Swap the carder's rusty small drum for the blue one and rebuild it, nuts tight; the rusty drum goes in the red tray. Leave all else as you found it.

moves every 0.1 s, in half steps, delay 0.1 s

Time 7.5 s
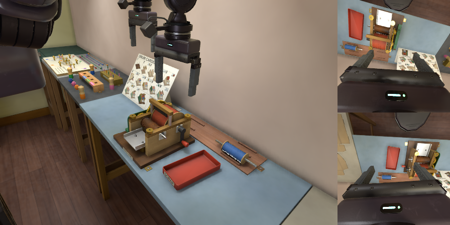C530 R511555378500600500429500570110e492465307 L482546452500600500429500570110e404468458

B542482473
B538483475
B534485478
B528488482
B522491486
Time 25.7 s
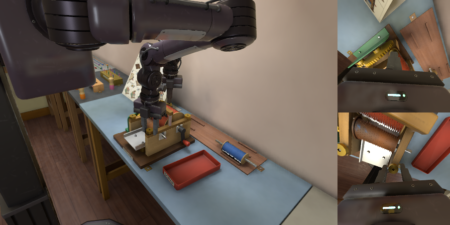C530 R489616410500600499587500450036e536513365 L507611467499600500599501486000e445503484

R498498498500604498500 L498498498500608500500e509496491
R498500500500604498500 L498498500500608500500e505502495
R498500500500604500500 L496500500500608500500
R498500498500604500500e502506496 L496500500500610500500e504502498
R498498498500602500500e500492504 L498498498498610500500e500506502
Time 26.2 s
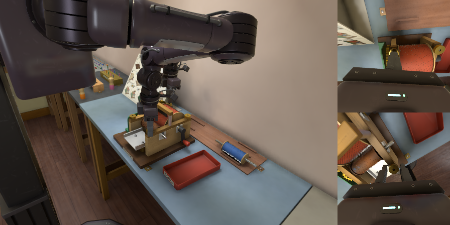C530 R489616410499600500505500400036e536519362 L507611467499600501538501408000e447499482

R498498500500602500500 L498500498498608500500e504506498
R498500500498604500500e500502500 L498500498500608500500e502500498
R498500498500604500500e498496504 L498500498500610500500e504506498
R498500498500604500500 L498498498500610500500e502508500
R498500498500604500500e500498502 L496498500500608500500e502500500
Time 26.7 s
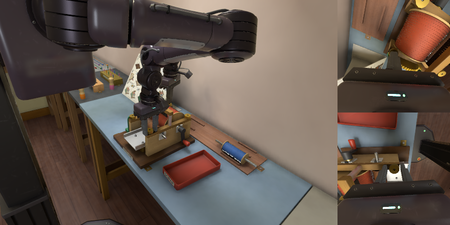C530 R489615410500600500419500441036e536518362 L507611467499600500439500421000e447499483

R498500498500604500500e498496504 L496500500500608500500e502498498
R498498500500604500500 L498498498498610500500
R498498500498604500500 L498498498498610500500
R498500498498604500500e497522494 L500498498500608500500
R498500498500596500481 L498500498500600500500
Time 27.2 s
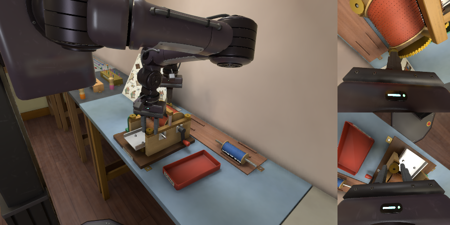C530 R489615410500600500407500536036e536521361 L507611467499600500401499513000e447496481

R498498498500560498500 L498508498500562500500
L498516500500522500500
R500500500500502500500 L496520500
L498520500
L498522500
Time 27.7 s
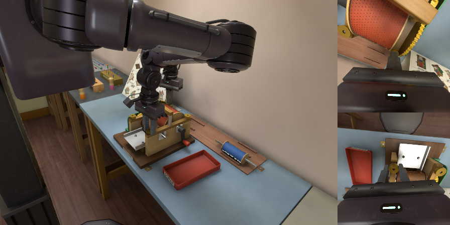C530 R488615410500600500426500567027e536524360 L507612467500600500413500549000e450494478

hold
hold
R500500498500454500500e502486504 L496524500500452500500
R500500498500410500500 L496524500500406500500
R500500498500396500500 L496524500500392500500
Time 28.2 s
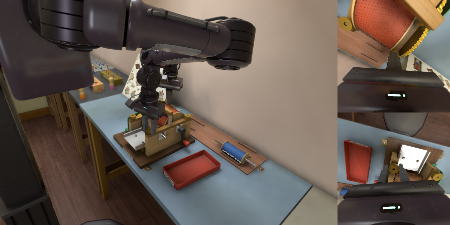C530 R488615410500600500412500548027e536522360 L507612467500600500404500527000e450495479

R500500498500396500500e501476510 L496524500500388500500
R502500498500396500500 L496524498500388500500
R502500498500396500500 L496524498500388500500
R502500498500394500500 L496524498500388500500
R502500498500394500500e498472514 L496524498500388500500
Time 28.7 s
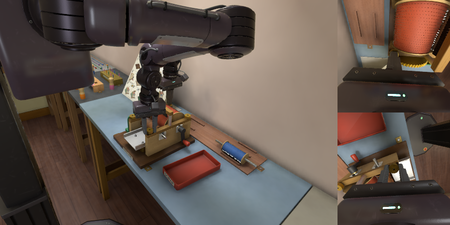C530 R488615410500600500412500453027e536517363 L507612467500600500428500431000e446504484

R502500498500394500500 L496524498500388500500
R502500498500396500500 L496524498500388500500
R502500498500396500500 L496524498500388502500
R502500498500396500500e498474516 L496524498500388500500
R502500498500396500500 L496524497500388500500
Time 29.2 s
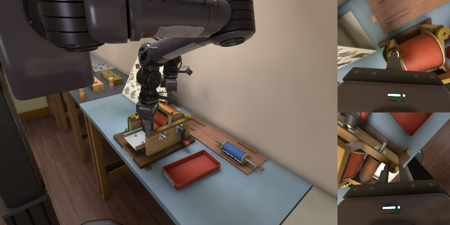C530 R488615410500600500492500400027e535511366 L507612467500600500524500403000e443513486

R502500500500396500500 L498524496500388500500
R502500500500396500500e492474517 L498524496500388502500
R502500500500396500500 L498524496500390500500e498534496
R502500500500396500500 L498524496500390500500e500518496
R502500500500396500500 L498524496500388500500e500516496
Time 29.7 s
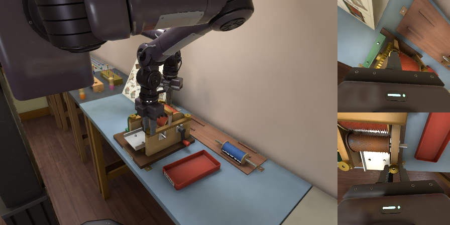C530 R488615410500600500579500439027e533503370 L507612467500600500596500471000e441520487

R502500500500396500500e498494504 L498524498500388500500e500512498
R502500500500396500500 L498524498500388500500e503514496
R502500500500396500500e500504500 L498524498500388500500e503512496
R500500500500396500500 L498524498500388500500e502514496
R500500500500396500500e500500500 L498524498500388500500e503512496
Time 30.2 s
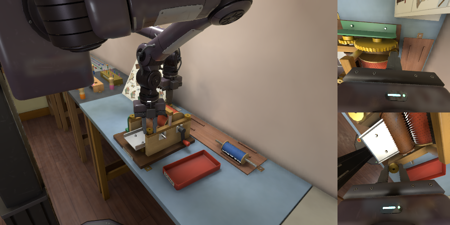C530 R488615410500600500594500533027e532500372 L507612467500600500573500568000e441520487

R500500500500396500500e502502498 L498524498500388500500e503510496
R500502500500398500500e502504498 L498524498500388500500e503514496
R500502500500404500510e502504498 L498524498500396500500e502514496
R500502500500440500500 L498516500500434500500e502504498
R500502500500480500500 L498506500500476500500e502492500
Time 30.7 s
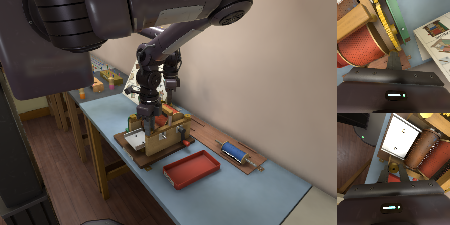C530 R488615410500600500531500595027e532500372 L507612467500600500484500599000e441520487

L498496500
R500500498500500500500 L498488500e504486500
L498486498e502486500
R496496497500508500500 L496492497500506500500e502492498
R496498497500544500500 L495496495500546500500e513474492
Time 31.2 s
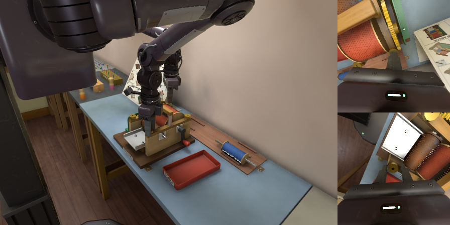C530 R489615410500600500528500596037e532500372 L507611467500600500480500598000e441517488

R498500498500584500500 L498498498500588500500
R500500500500600500500 L498500500500604500500e515464490
R502500500500604500500 L498500500500608500500
R500500498500604500500 L498498498500610500500
R496500498500604500500 L498498496500608500500
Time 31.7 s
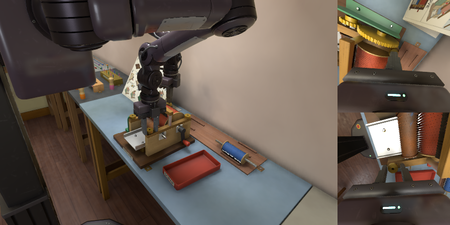C530 R489615410500600500589500545037e534505369 L507611467499600500562500579000e443509487

R496500498500604498500 L498498498500608500500
R498500498500604498500e503520492 L498500500500610500500
R498500498500604500500 L496500498498610500500
R498500500500602500500 L496498498498608500500
R498500500500602500500 L498498500500608498500e507486491
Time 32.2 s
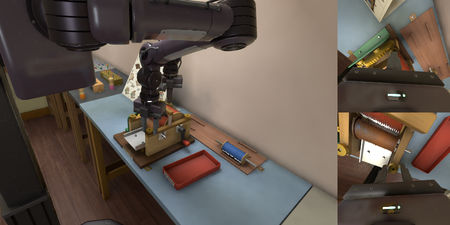C530 R489615410500600500586500450037e536512365 L507610467499600500599501486000e446502484

R498500498500604500500 L498500498500608498500e505494493
R498500498500604500500 L498500498500608500500e507502493
R498498498500602498500 L498498498500608500500e505504495
R498498500498604500500e498502502 L498498500500610500500e504504498
R498500500498604500500e500494504 L496500500500610500500e504506498
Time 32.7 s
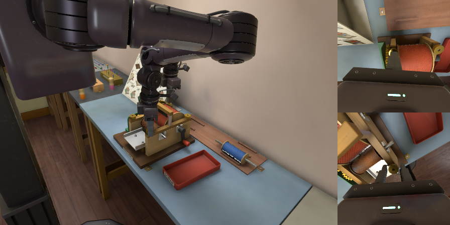C530 R489615410500600500506500400037e536519361 L507610467499600500539500408000e447499483

R498500500500604498500 L496500498500608500500e504508498
R498500498500604498500e500496502 L498500498500608500500e502504498
R498500498500604500500e500494502 L498498498498610500500e502500498
R498498500500604500500 L498498498498610500500e504506498
R498498498500604500500e500498500 L498498500500608500500e502506500
